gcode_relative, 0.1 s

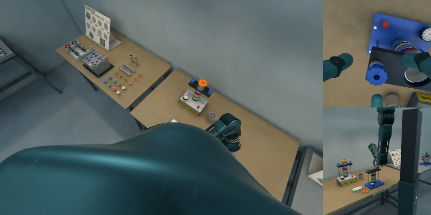R 291 -262 202, 0 0 -100, 66 75 0, 76, tips 0 -46 152, 40 23 152, -40 23 152. Base. Camera 90 18 919, 43 13 -89, 29 -96 0

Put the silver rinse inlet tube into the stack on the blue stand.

G91 G1 X2.6 Y-0.2 Z8.1 A0.0 B0.0 C2.7 S75.9
